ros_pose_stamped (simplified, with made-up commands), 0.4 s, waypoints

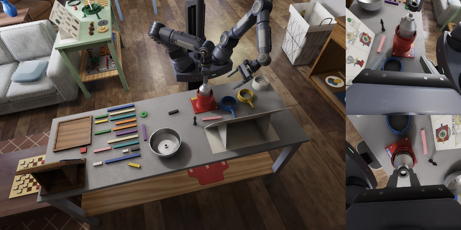R 433 -96 242, 0 0 -100, 94 -35 0, 30. L 453 72 198, -7 -77 -64, -100 1 10, 95. Base. Camera 1367 -424 1151, -62 6 -78, 21 98 -8
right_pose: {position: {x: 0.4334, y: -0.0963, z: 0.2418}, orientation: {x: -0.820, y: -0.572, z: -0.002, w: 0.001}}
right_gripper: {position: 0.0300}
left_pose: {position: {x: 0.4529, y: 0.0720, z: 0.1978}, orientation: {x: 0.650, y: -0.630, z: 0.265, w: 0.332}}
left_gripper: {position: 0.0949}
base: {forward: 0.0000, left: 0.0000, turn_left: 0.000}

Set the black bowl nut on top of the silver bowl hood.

right_pose: {position: {x: 0.4335, y: -0.0963, z: 0.2418}, orientation: {x: -0.820, y: -0.572, z: -0.001, w: 0.001}}
right_gripper: {position: 0.0014}
left_pose: {position: {x: 0.4685, y: -0.0052, z: 0.1924}, orientation: {x: 0.473, y: -0.720, z: 0.255, w: 0.439}}
base: {forward: 0.0000, left: 0.0001, turn_left: 0.000}
